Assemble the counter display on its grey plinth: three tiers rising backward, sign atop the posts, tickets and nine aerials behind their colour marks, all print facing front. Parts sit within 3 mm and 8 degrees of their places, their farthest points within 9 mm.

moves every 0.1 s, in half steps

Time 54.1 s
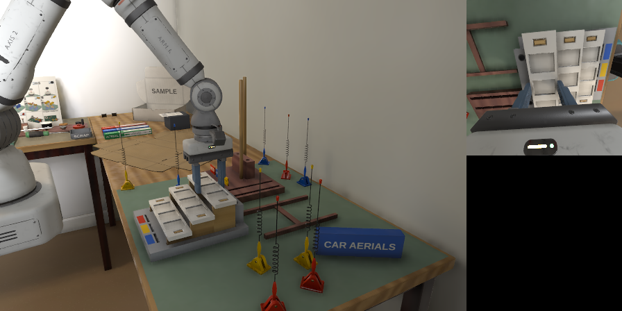C519 R485588436501600500410501457051e423460429

R500500500500500500507
hold
hold
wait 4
R500484500
R501468503
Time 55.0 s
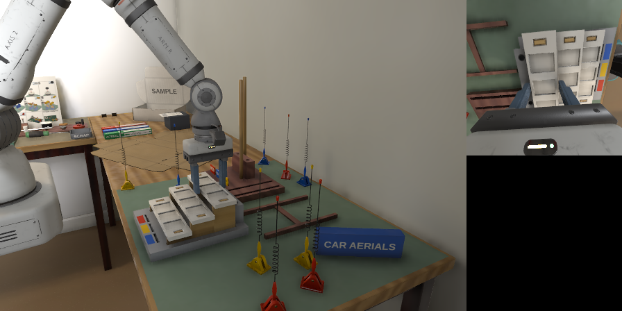C519 R485587436501600500410500457058e422460429

R505442512
R511426525
R519412540500502500500
R522408549
R525406558500502500500
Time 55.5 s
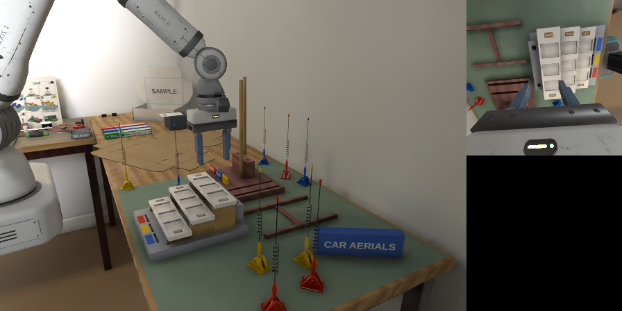C519 R489569443501600499409501457058e414455431

R527408561500502500500
R528410563
R528410563502502501500
R528412563502504501500
R530412564
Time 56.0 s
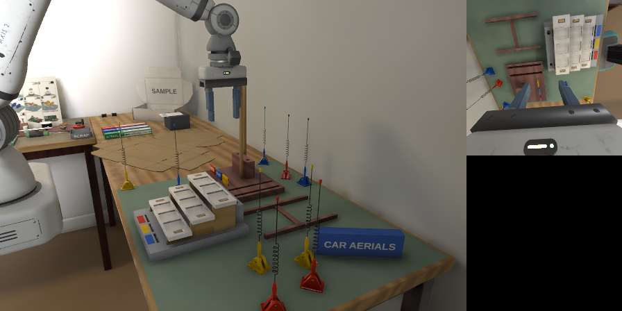C519 R495546458501600500409501460058e411454436

R529414568500502500500
R528416570500502500500
R528422572
R528428572500502500500
R524444569500502500500
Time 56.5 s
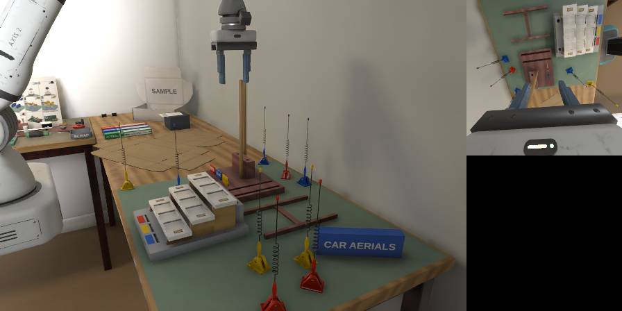C519 R502525475501600499408501461058e416458443

R520460563
R516484562502502501500
R515502557
R509516543
R505520523500500500500
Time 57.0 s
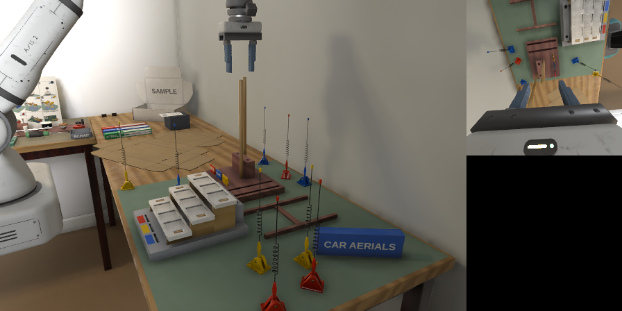C519 R507522490501600500407500463058e422464450

R500514506
hold
hold
hold
hold
R500508500500500500468
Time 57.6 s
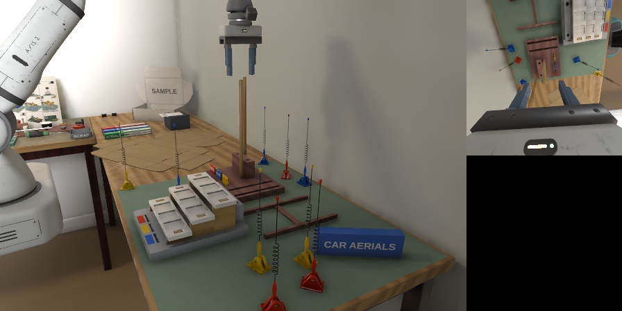C519 R507523491501600500407500463058e423465451

R500516500
R500528500
R500532500
R499536497
R500532500
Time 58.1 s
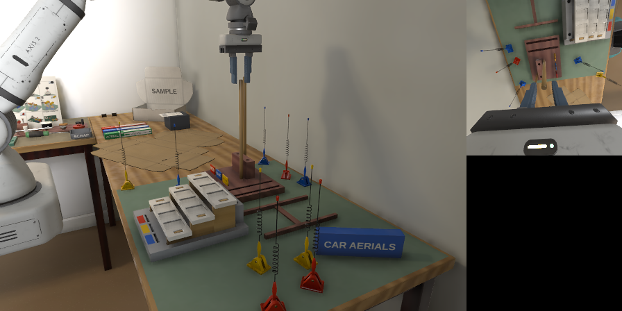C519 R507530491501600500407500463026e423465451

R500526500
R500516500
R500508500
R500502500
R500500500
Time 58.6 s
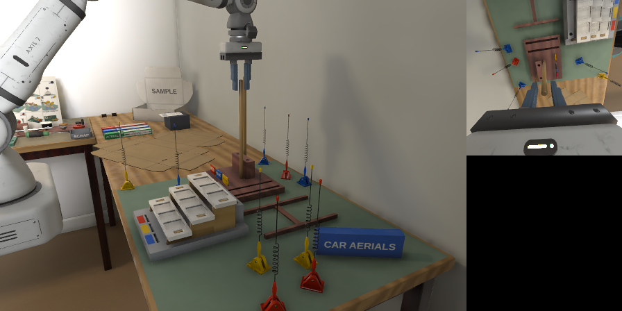C519 R507534491501600500407500463026e423466451

hold
hold
R500500500500500500474
hold
hold
hold
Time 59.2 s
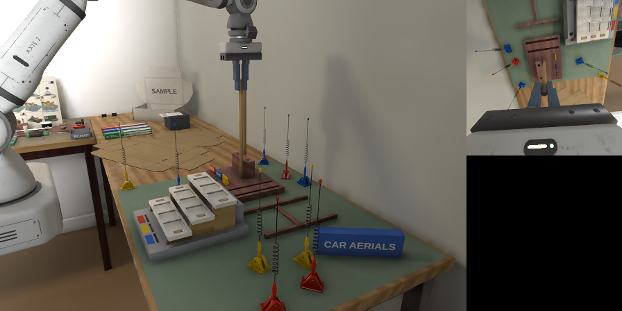C519 R507534491501600500407500463011e423466451

hold
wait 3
R500484500
R500468500
R500452500
R499446497
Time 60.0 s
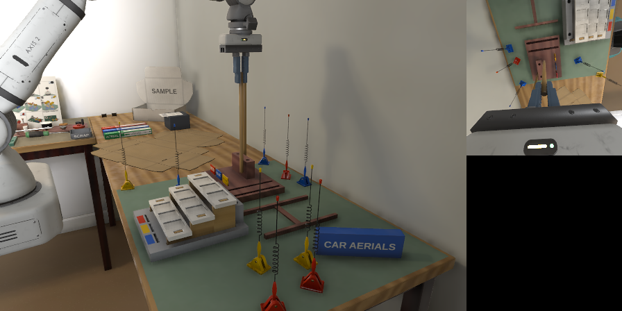C519 R507528491501600500407500463011e423465451

R499440497
R499442497
R500452494
R499464483
R496476455
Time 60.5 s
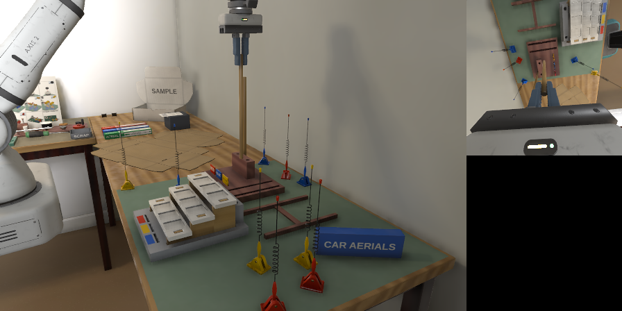C519 R507516489501600500407500463011e422465450

R492484426
R490490400
R491494390
R490500388
R488502385
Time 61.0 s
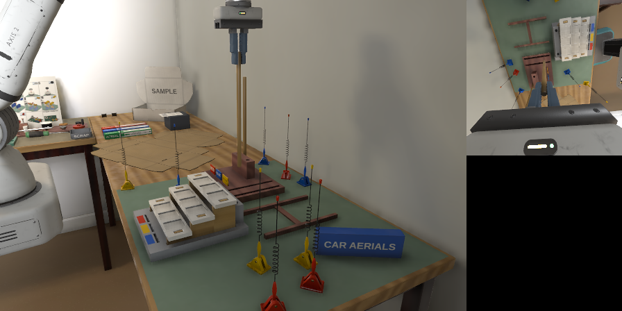C519 R504514463501600500407501463011e416457439

R488504385
R490504386
R491508388
R490510394
R490514407
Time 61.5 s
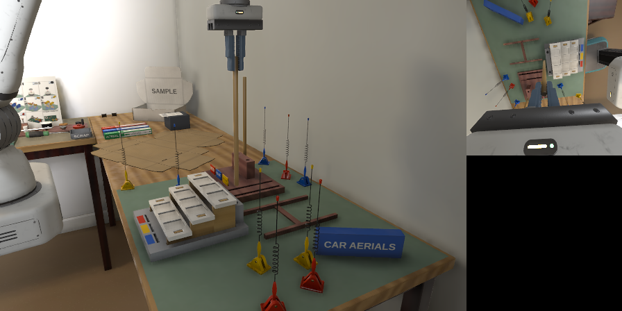C519 R502516436500600500407500463011e410453428

R493516424
R495520450
R499518470
R497512489
R499504496
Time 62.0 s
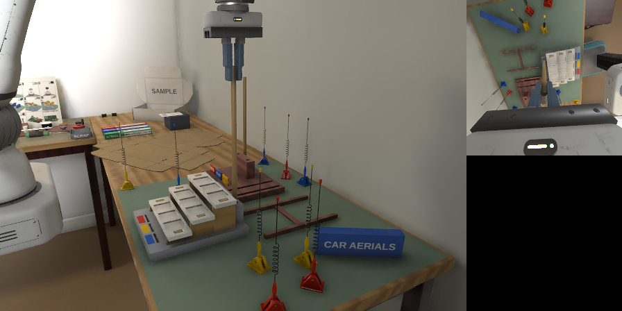C519 R501520426500600499407500462011e408452424

hold
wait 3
R500502500
R502506501
R502510501
R500510500
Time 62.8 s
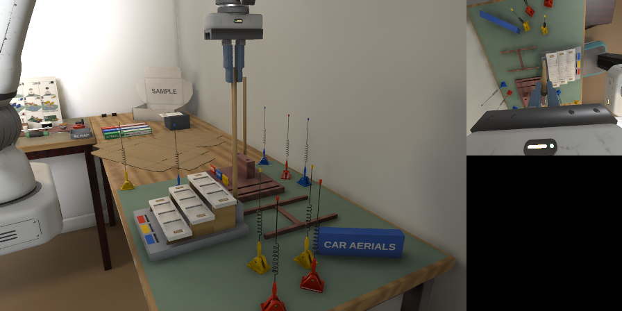C519 R501521426500600499407500463011e409452424

R500512500
R500512500
R500512500
R500516500
R500520500
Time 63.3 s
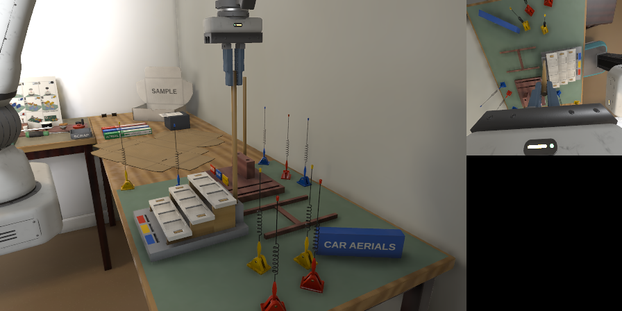C519 R501523426501600500407500462011e409452424

R500522500
R500524500
R500526500
R502530501
R503532499
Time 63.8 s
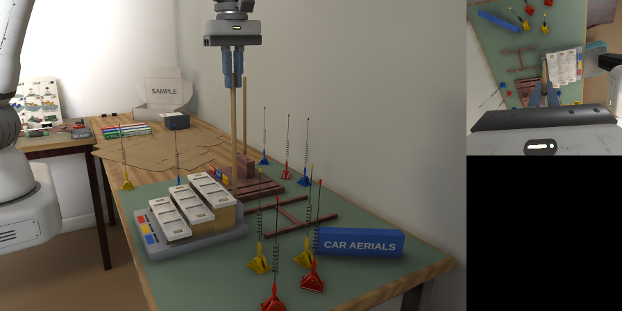C519 R500524426501600499407501462011e409452424

R502536501
R502536501
R502536501
R502536501
R502536501
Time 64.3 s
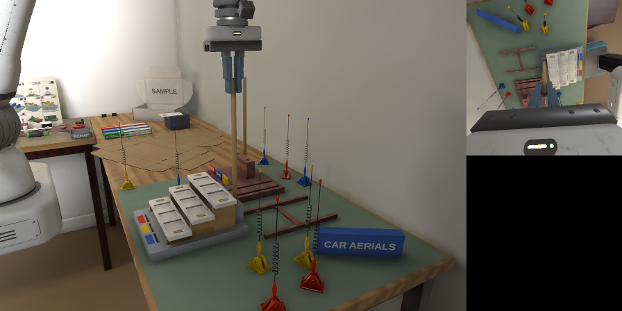C519 R501527426501600499407501462011e409452424

R502536501
R502536501
R500538500
R500538500
R500536500
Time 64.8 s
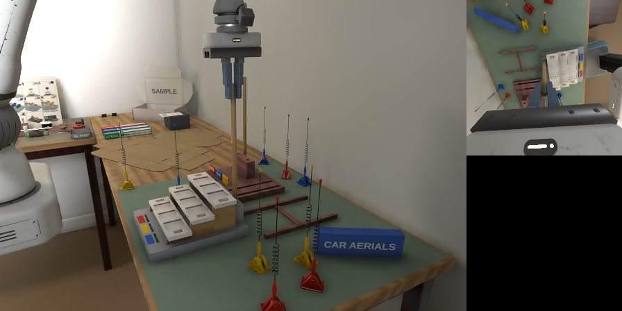C519 R500530426501600499407501462011e409452424

R502536501
R502536501
R502536501
R502536501
R502536501
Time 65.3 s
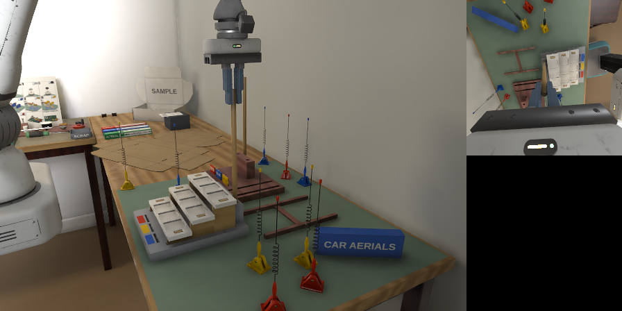C519 R501533426501600499407501462011e410453424

R500536500
R500536500
R500536500
hold
hold
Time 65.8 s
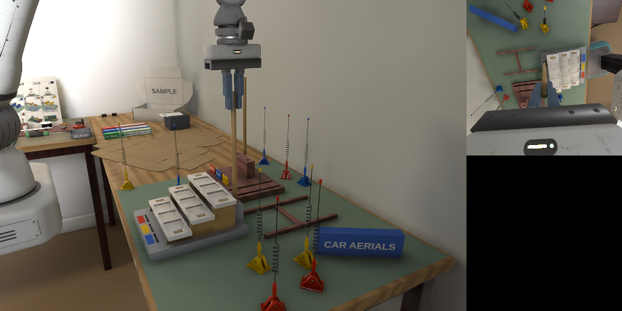C519 R501535426501600499407501462011e411453424

hold
R502514501
R500506500
R500502500
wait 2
R500502500500500500515
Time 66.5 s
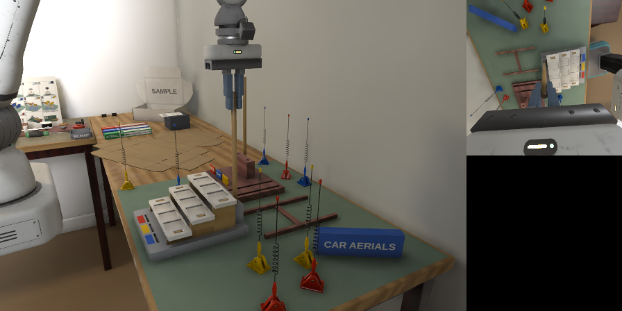C519 R501535426501600499407500462011e411453424

hold
hold
hold
hold
hold
R500486500
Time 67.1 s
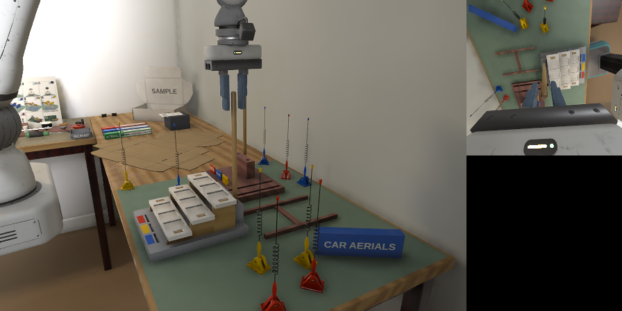C519 R501536426501600499407500462026e411453424

R500470500
R500454500
R498448499
R501452504
R502462513
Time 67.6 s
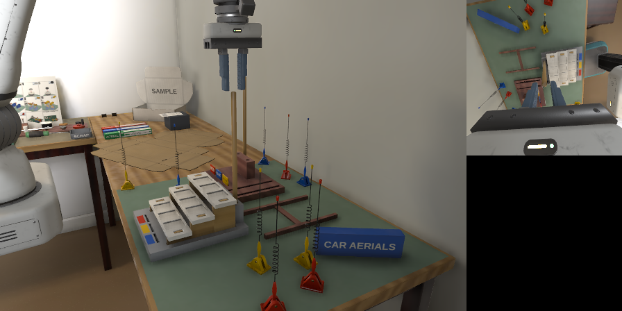C519 R501524427501600499407501462026e409452424

R505474537
R507482563500502500500
R509488589500506500500
R511492604500508500500
R512494613500508500500
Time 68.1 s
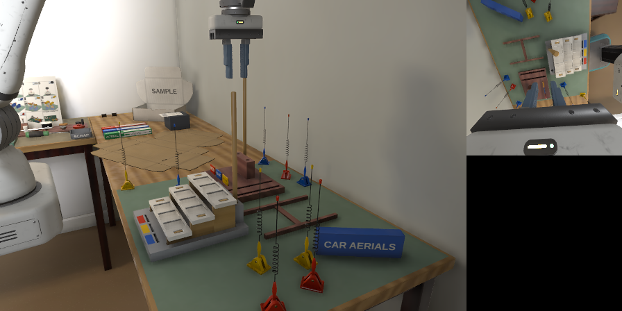C519 R503520446501600499406501466026e411453430

R512496615500508500500
R512498613502508501500
R512500613502508501500
R512500613502508501500
R512500613500510500500
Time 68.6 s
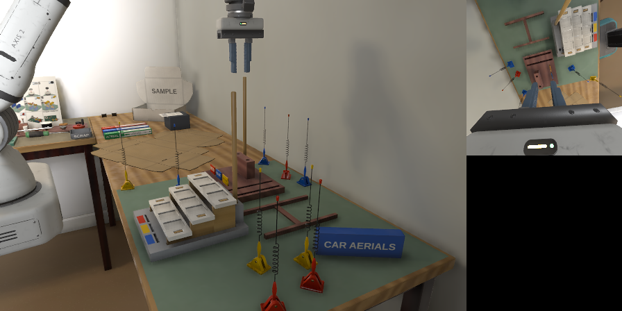C519 R506520474501600499404500473026e418459441

R512502613500510500500
R512504613500508500500
R511506611502508501500
R510506606502508501500
R510508593
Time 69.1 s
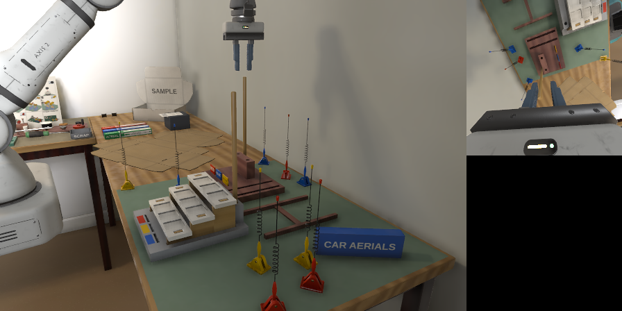C519 R509521502500600499402500481026e427471456

R509510578501504498500
R506514552
R503512530
R502508513
hold
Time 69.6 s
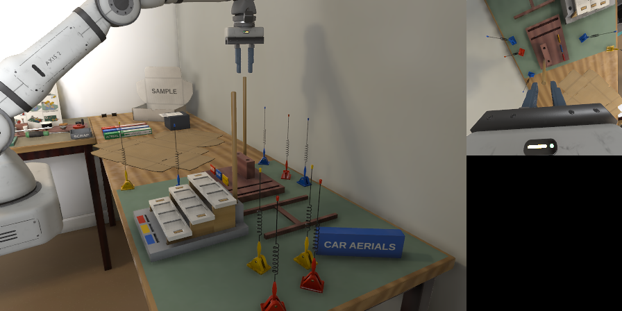C519 R510524512501600499402501482026e431479464

hold
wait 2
R500508500
R498518499
R498528499
R498532499
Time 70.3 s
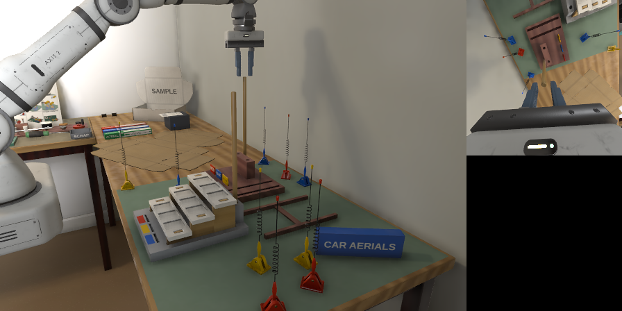C519 R510527512501600500402501482026e431478464

R500532500
R500532500
R500524500
R500516500
R501508498
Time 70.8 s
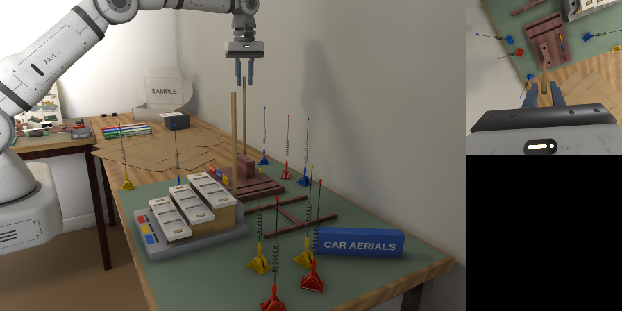C519 R510534512501600500402501482026e430478463

hold
hold
hold
R499500502500500500475
hold
hold
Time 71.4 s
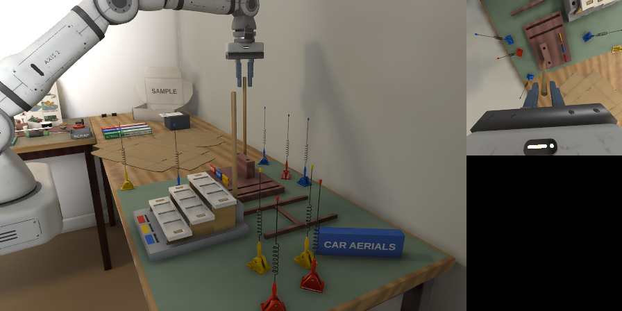C519 R510534512501600500402501482018e431478464

hold
R499498497
hold
hold
R500500500
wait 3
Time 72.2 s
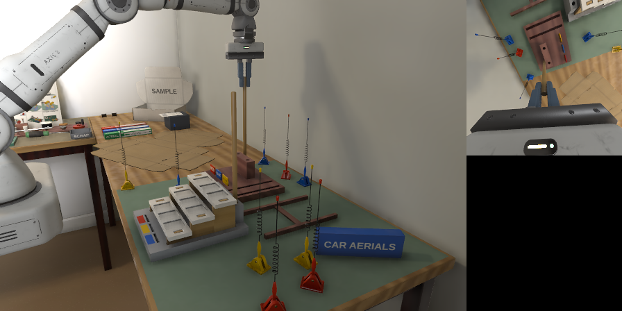C519 R510534512501600500402501482010e430478463

R500484500
R500470500
R500454500
R498446499
R498440499
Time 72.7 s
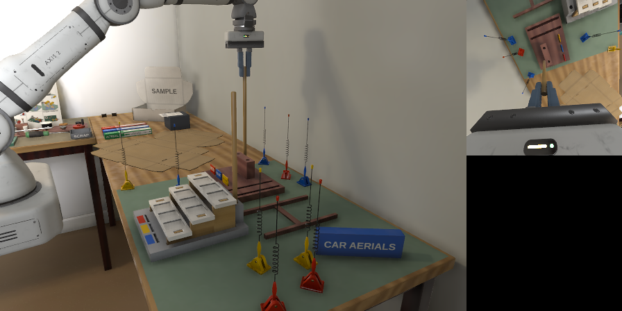C519 R510525512501600500402501482010e431479464

R499442497
R498450493
R495460484
R487472462
R476480438
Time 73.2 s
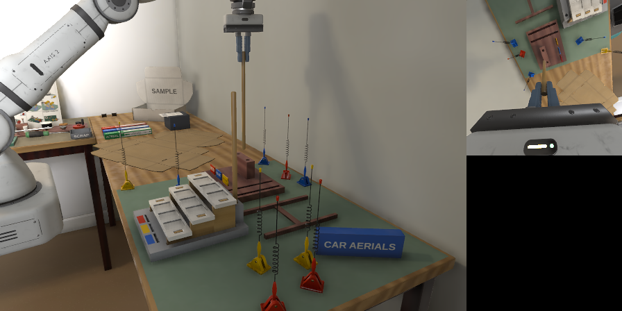C519 R509515507501600499402501482010e431477462

R467488414
R461494399
R460502395
R460504395
R460506395
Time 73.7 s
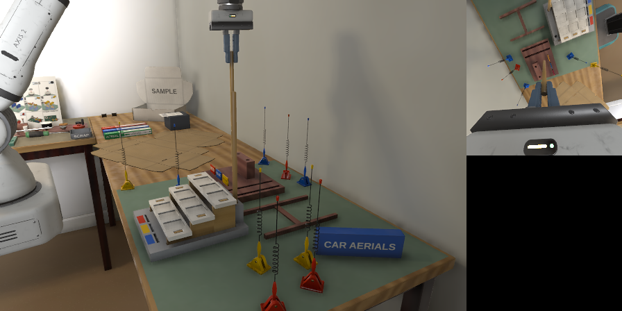C519 R499515482501600500402501482010e415458446

R460508395
R462510396
R463512400
R467514414
R472516430
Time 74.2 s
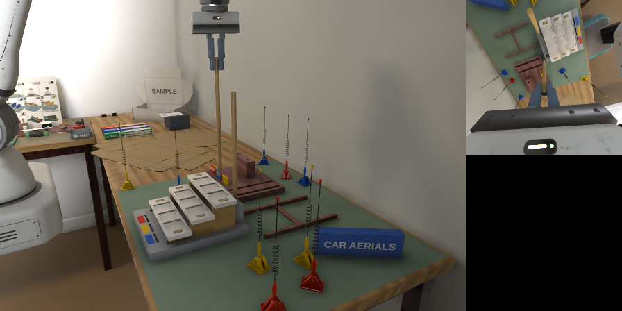C519 R490518458501600500402501482010e401449434

R483518455
R490516472
R495510488
hold
R500500500
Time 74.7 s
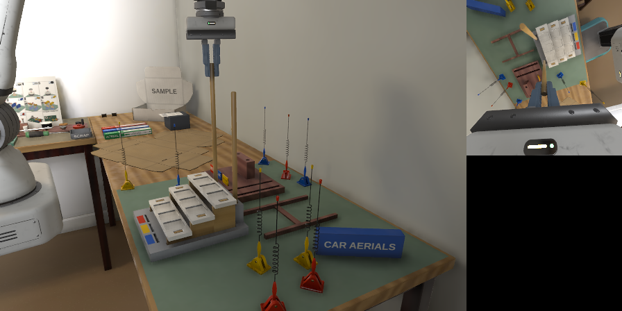C519 R488520453501600499402501482010e398448431

hold
hold
R500500500
R500504500
R500508500
R500510500
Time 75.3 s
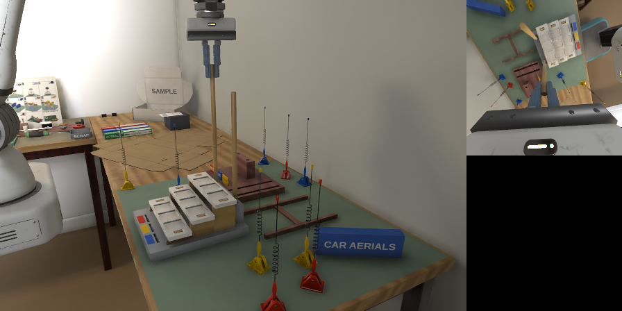C519 R488521453501600499402501482010e399448431

R500510500
R500510500
R500510500
R500512500
R500514500
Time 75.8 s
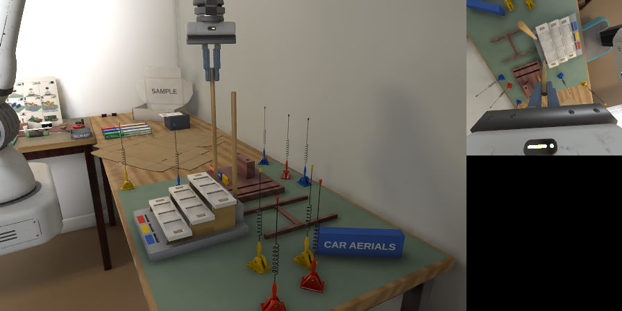C519 R488523453501600499402501482010e399448431

R503516499
R503518499
R502520501
R500522500
R500522500
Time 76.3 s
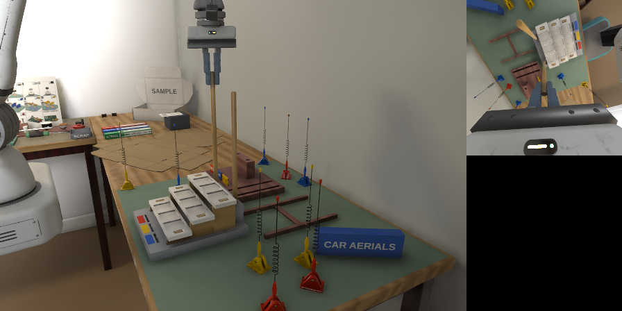C519 R488526453501600500402501482010e400448432

R501522498
R502520501
R502520501
R502522501
R501522498
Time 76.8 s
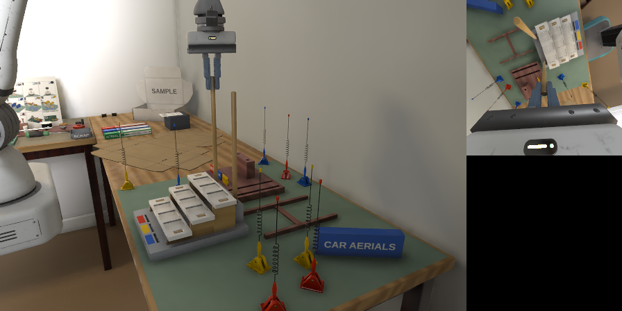C519 R488529453501600500402501482010e400449432

R501522498
R500520500
R500520500
R502520501
R502522501
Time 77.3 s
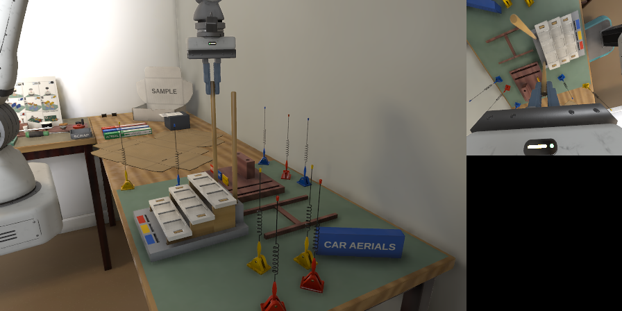C519 R488531453501600500402501482010e401449432

R502522501
R500522500
R500520500
R501520498
R501520498
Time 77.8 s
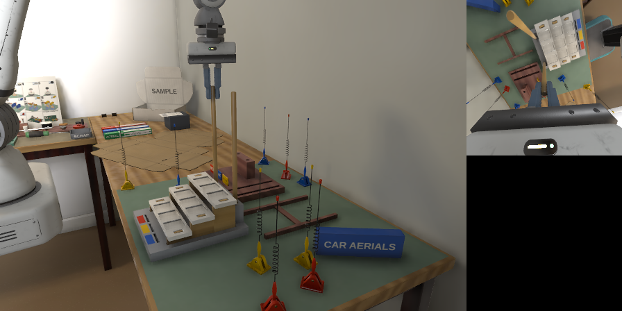C519 R488534453501600500402501481010e401449432

R501524498
R502526501
R502502501
hold
hold
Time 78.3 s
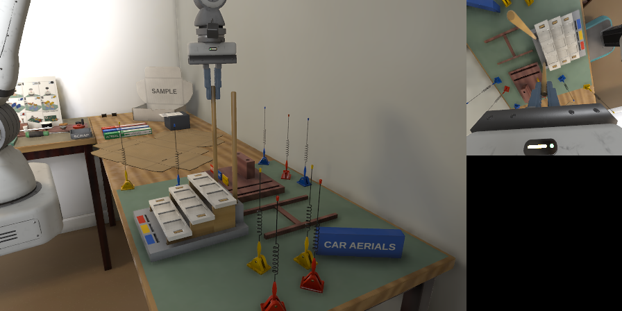C519 R489534453501600499402500481011e401449432

hold
hold
hold
R500500500500500500515
hold
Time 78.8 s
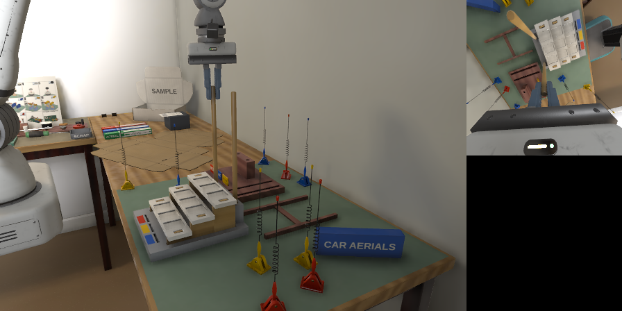C519 R488534453501600499402501482011e401449432

hold
hold
hold
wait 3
R500482500500500500510
R500464500
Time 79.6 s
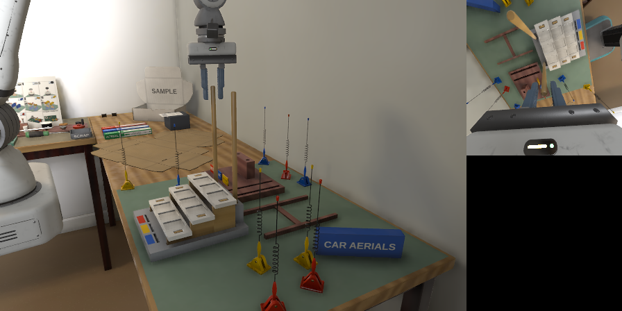C519 R488533453501600499402501482026e401449432

R500450500
R503450497
R516462488
R533478477500504500500
R560492458502512501500
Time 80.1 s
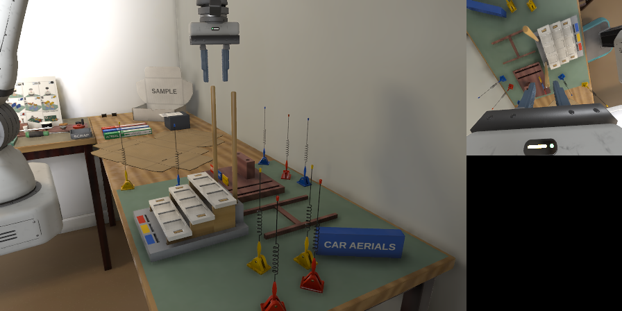C519 R491523451501600499402501482036e401449431

R578498445504522501500
R585502439504532501500
R581504444504538499500
R576504446504540499500
R575506448504540499500
